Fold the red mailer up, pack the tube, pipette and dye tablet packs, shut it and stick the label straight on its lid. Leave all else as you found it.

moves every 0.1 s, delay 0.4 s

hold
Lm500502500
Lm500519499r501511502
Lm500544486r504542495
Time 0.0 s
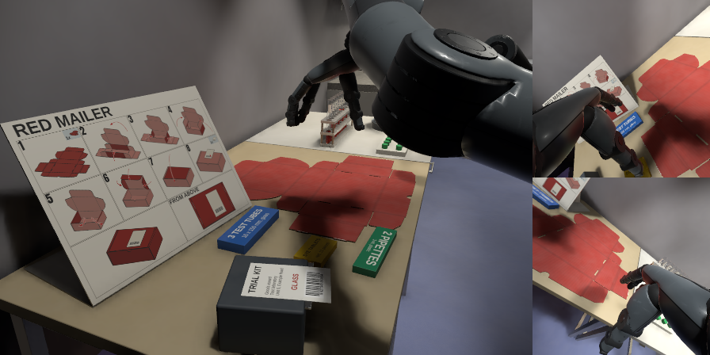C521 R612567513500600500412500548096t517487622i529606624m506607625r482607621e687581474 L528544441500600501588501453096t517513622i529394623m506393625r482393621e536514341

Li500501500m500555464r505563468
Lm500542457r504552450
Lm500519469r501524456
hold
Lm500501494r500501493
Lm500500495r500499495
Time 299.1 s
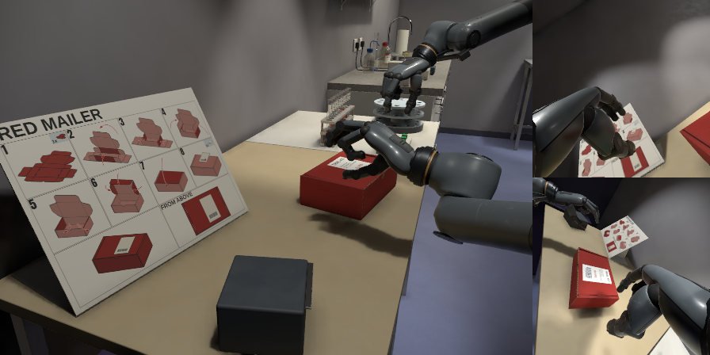C521 R584554515484599494407483466035t517512623i527581625m506544575r487540566e699486540 L534559431429550549541587471050t517486624i527420625m506420625r487459566e594534316

done
